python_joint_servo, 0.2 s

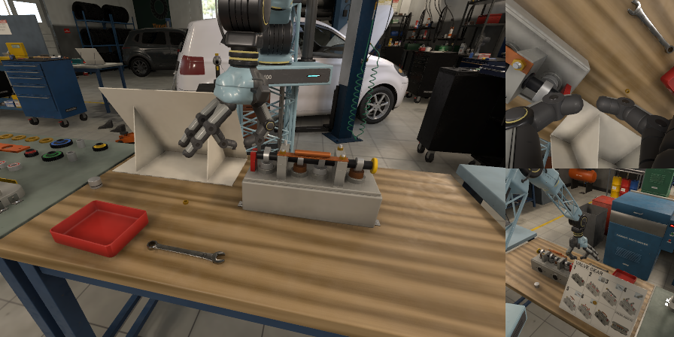R joints 10 38 -13 103 9 38 50, 690 -243 169, 3 -6 -100, 22 -97 7, 16, tips 0 -21 158, 30 125 157, 0 19 160, -30 124 157. Torso joints 578. Base. Camera 1221 -312 394, -87 16 -47, 18 98 0
arm.servo_j([0.172, 0.656, -0.234, 1.802, 0.151, 0.655, 0.870])
arm.gripper.move(0.016)
arm.move_thumb(0.000, -0.021, 0.158)
arm.move_index(0.030, 0.125, 0.157)
arm.move_middle(0.000, 0.019, 0.160)
arm.move_ring(-0.030, 0.124, 0.157)
torso.move(0.578)
base.move(0.000, 0.000, 0.000)

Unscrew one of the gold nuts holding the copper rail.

arm.servo_j([0.151, 0.619, -0.169, 1.796, 0.116, 0.708, 0.793])
arm.move_middle(0.000, 0.018, 0.160)
